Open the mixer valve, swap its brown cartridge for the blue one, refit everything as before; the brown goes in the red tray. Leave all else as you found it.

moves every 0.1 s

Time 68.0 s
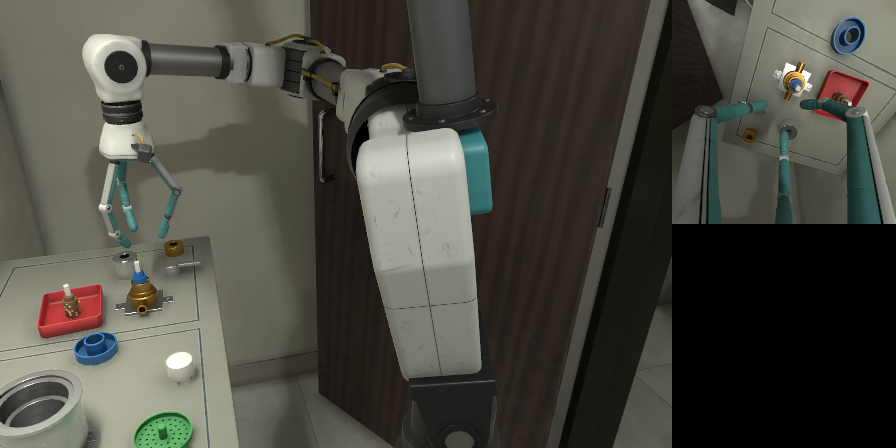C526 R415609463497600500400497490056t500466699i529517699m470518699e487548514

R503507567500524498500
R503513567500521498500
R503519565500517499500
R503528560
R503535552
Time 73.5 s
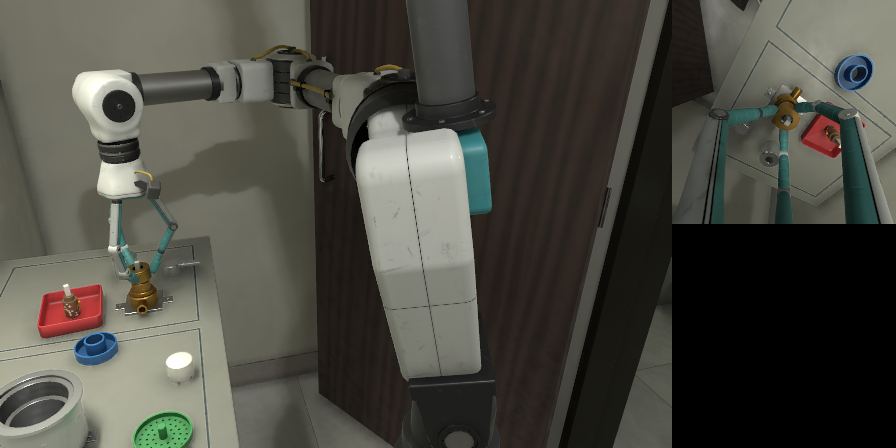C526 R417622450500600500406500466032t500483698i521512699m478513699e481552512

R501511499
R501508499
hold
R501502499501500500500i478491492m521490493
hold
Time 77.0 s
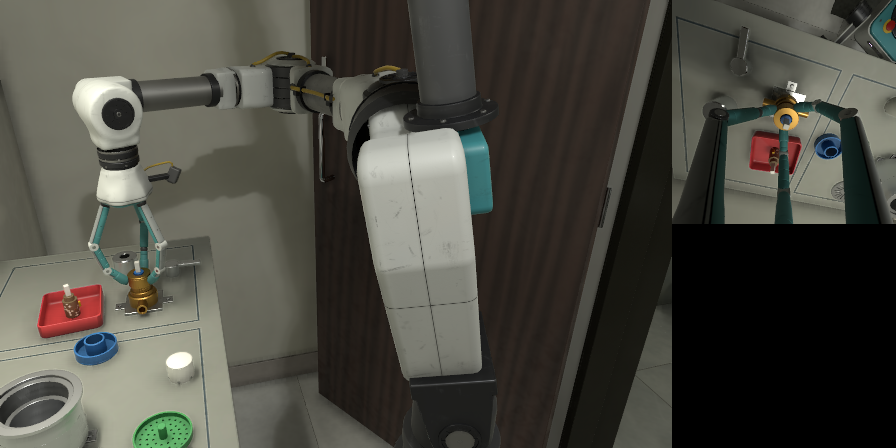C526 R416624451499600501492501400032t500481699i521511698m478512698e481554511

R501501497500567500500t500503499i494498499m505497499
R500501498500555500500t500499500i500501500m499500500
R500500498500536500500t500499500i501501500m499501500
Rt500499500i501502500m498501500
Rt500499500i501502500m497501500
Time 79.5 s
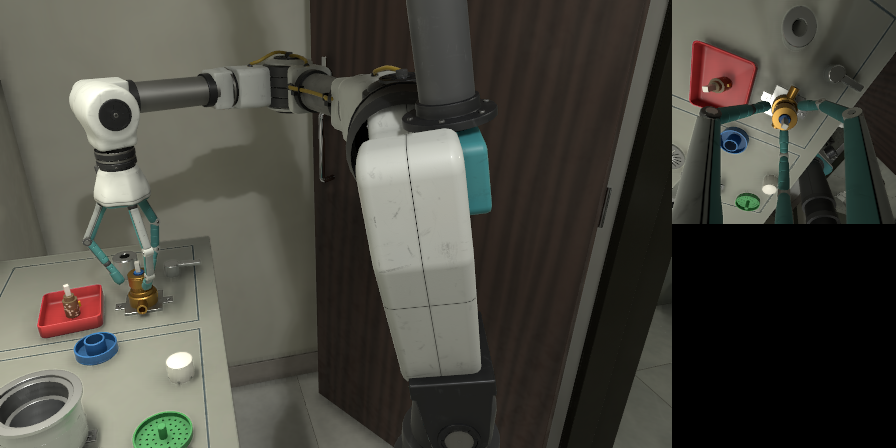C526 R415624450500600500596500529047t500470699i526515700m474515699e480554511

R501499498501425500500
R501499498501425500500
R502498498500425500500e502498501
R502498499500424500500
R502498499500424500500
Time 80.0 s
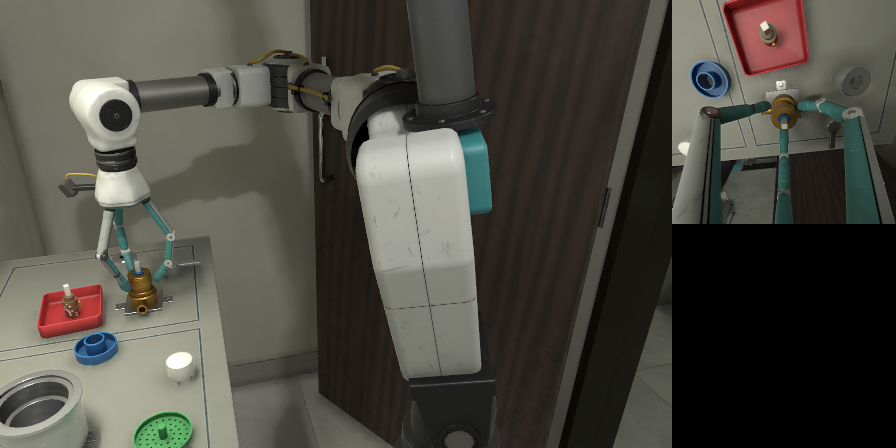C526 R415624450499600500528500596047t500470699i526515700m474515699e480553511

R502499499500424500500
R502499499501425499500
R502499499501425499500e501499501
R502499499501425500500
R501499500500425500500
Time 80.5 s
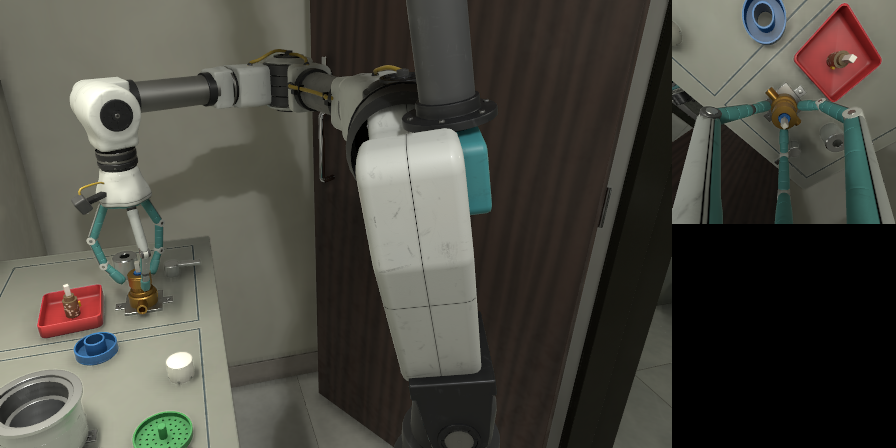C526 R416624450499600501435499576047t500470699i526515700m474515699e480553511

R501499500500425500500
R501499500500425499500
R501498500501424499500e501498501
R501498500501426500500t500502500i497498500m502499500
R501498500500437500500t500505500i495497500m504498500
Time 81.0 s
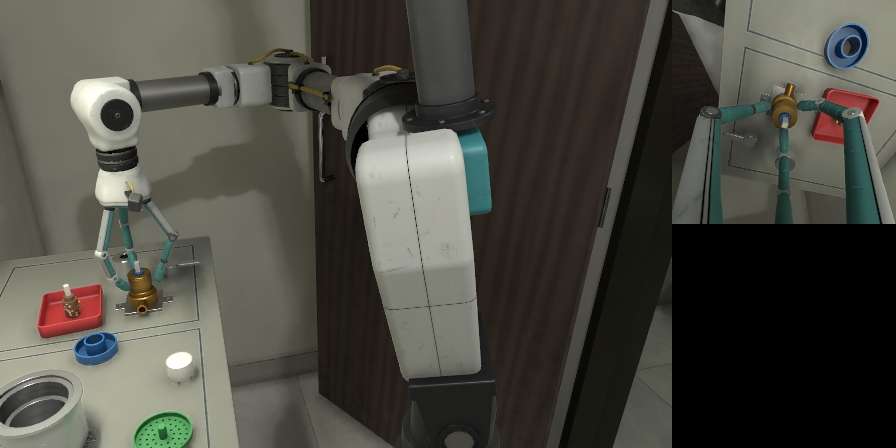C526 R416624450500600501401500488045t500471699i525514700m475514699e480553511

R501499500500451500500m504498500
R501499500500469500500t500505500i495497500m504497500
R501499499500485500500t500505500i499499500m504497500
R501499499500504500500t500505500m504497500
R501500499500522500500t500502499i496496498m503499499
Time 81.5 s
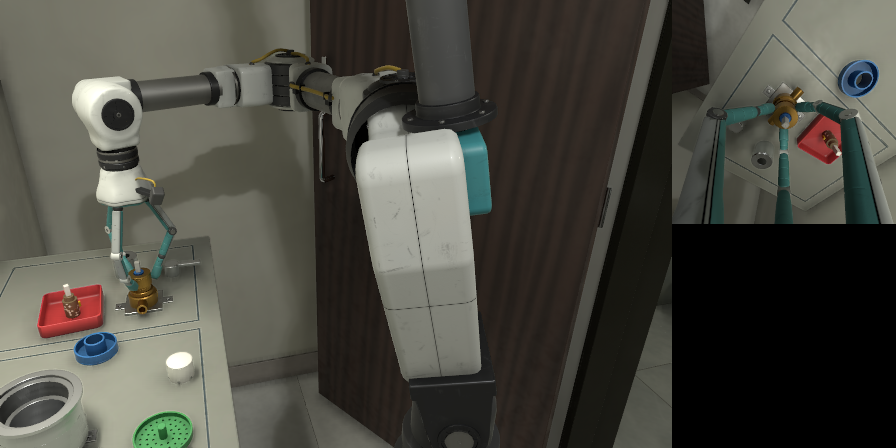C526 R416624450500600500409500459036t500477700i522514700m479512700e481553511

R501500498500542500500t500506498i488492496m510495497
R501500498500557500500t500511496i482490494m515491494e500499500
R501499498500567500500i482492495m514491495
R501499498500571500500
R500499498500573500500
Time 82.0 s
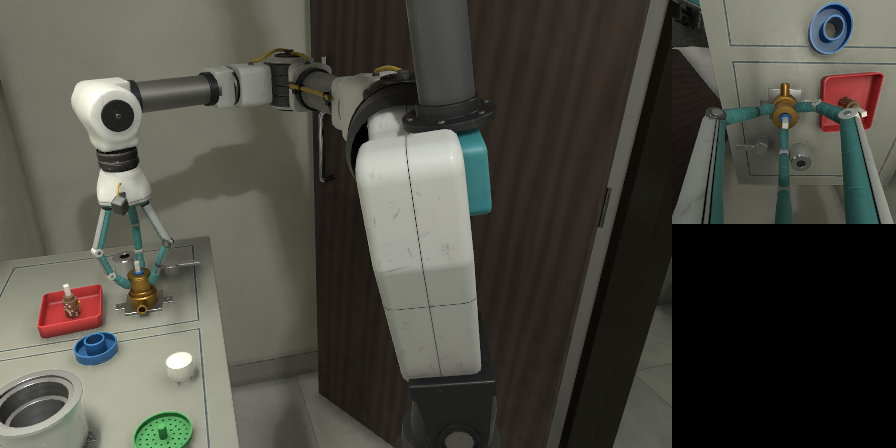C526 R416624450500600500406500534033t500478699i521512699m480511699e480553511

R500499498500574500500
R500499498500574501500
R500499498500574501500e501500500
R500499499500574501500
R499499499500574500500
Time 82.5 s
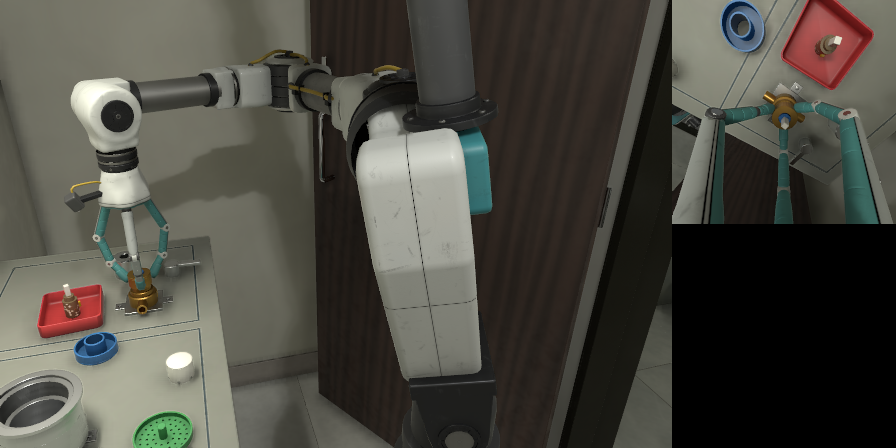C526 R416624450500600500475499597033t500478699i520512699m480511699e480553511

R499499499500574500500i484493495
R499499499500574500500
R499499500500574501500t500512497i482492495m517491495e501500501
R499499500500575501500t500514496i480491494m520490493
R499499500500575501500t500516495i479489492m522489492
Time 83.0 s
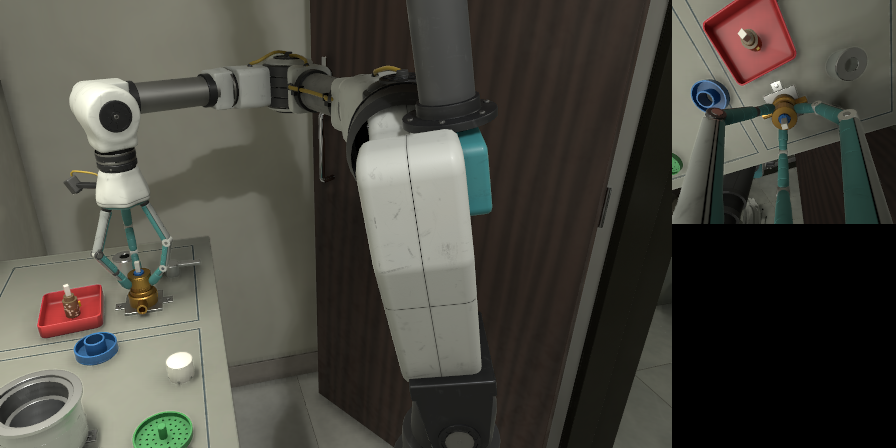C526 R415624450500600500566500575033t500478699i519513699m479511699e480554511

R500499500500574501500i479489493m523489492
R500499501500574500500t500515496
R500499501500574500500m522489492e502500501
R500499501500574500500
R501499501500574501500
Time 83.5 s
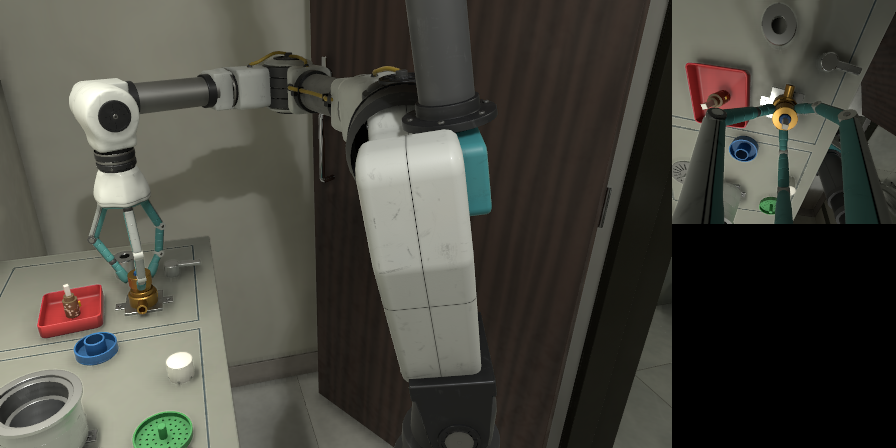C526 R415625450500600500600500497032t500479698i519513699m479511699e480554511

R501499501500574501500
R501499501500575501500
R501499500500575500500e502500501
R502499500500574500500
R502499500500574500500
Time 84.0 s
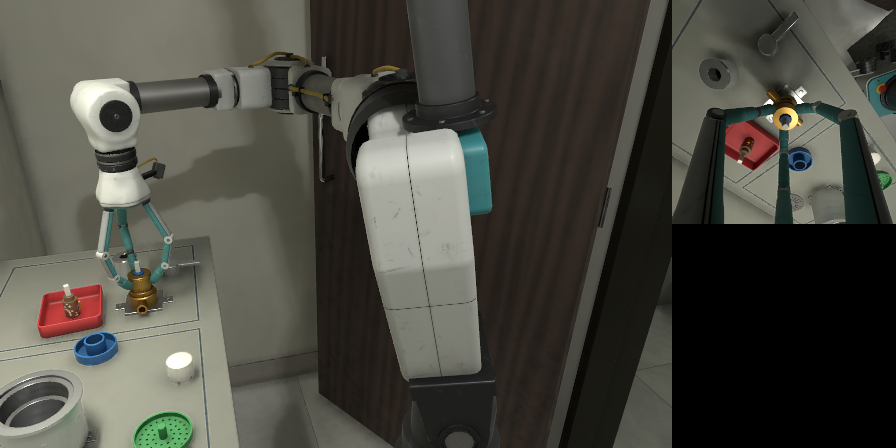C526 R415625451500600500545501411032t500480698i520513699m480512699e480554511

R502499500500574500500t500513496i479487492m523489492
R502499499500574500500t500508498i485491495m517492495
R502499499500573501500t500506498i488493496m513494496
R502499499500564501500t500502499i495498499m504497499e502500501
R502499499500553500500t500500499i499501500m499499500
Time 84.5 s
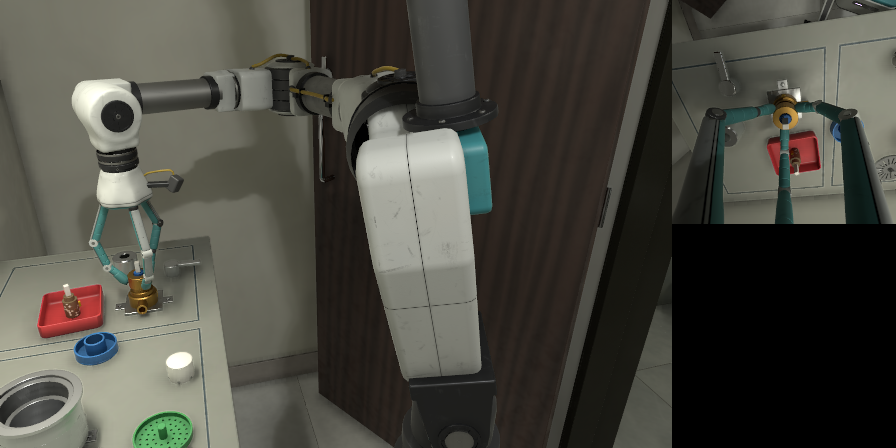C526 R415625451499600500456500410034t500478698i522513700m480513699e481555511

R501499499500535500500t500499500i500501500m498500500
Rt500499500i500501500m498500500
Rt500498500i501502500m498501500
Rt500495501i503503500m496502500
Rt500494501i504502500
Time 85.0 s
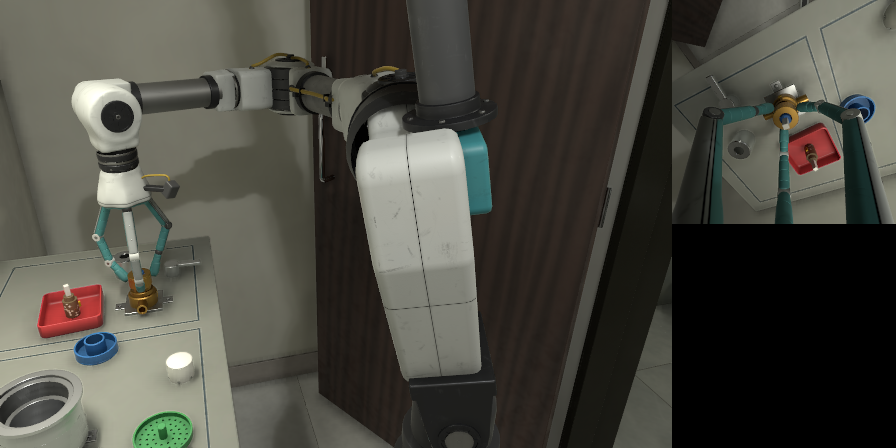C526 R416625451500600501436500423043t500474699i524516700m476514699e481555511

Rt500495501i503500500
R501498499500499500500
R501498499500492500500
R501498499500482500500t500499500
R501498499500464500500
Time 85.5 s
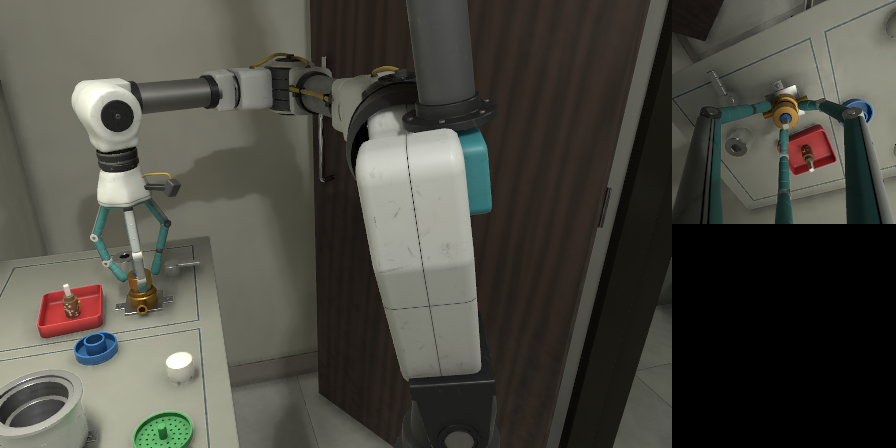C526 R415625451500600500444500417047t500470699i527516700m474515699e481555511

R500498499500447500500
R500498499501435500500
R500499499501428500500e500498500
R500499499501426500500
R500499499500425500500
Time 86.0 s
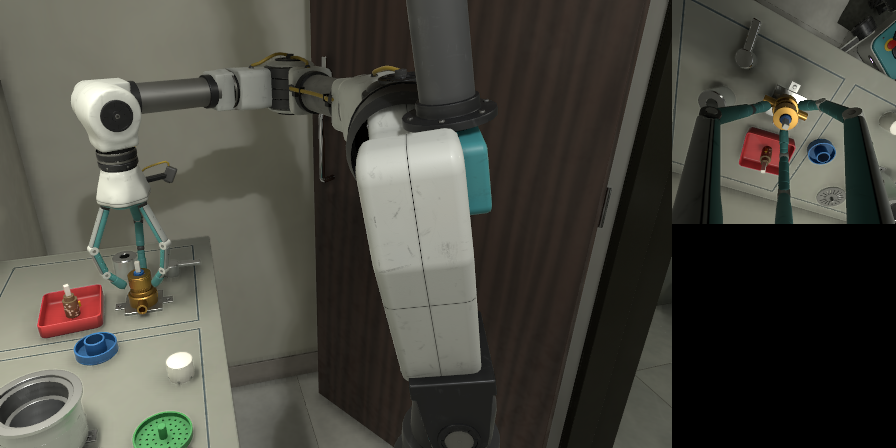C526 R415624451500600501526501404048t500470699i527516700m474515699e480555511

R500498498500425500500
R500499498500425500500
R500499498501424500500e499498500
R500499498501424500500
R500498498501424500500
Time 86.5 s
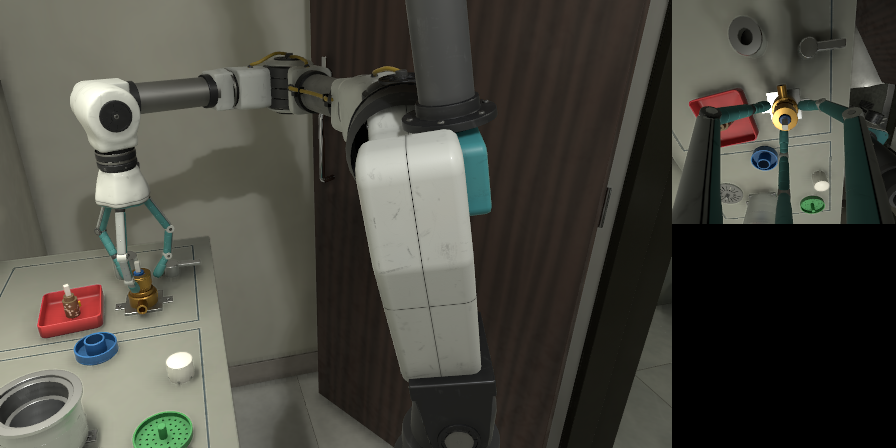C526 R415625450500600501595501469048t500470699i527516700m474515699e480554511

R501498498500425500500
R501498498500425500500
R501499498500425500500e502498501
R501499499501424500500
R501499499501424500500
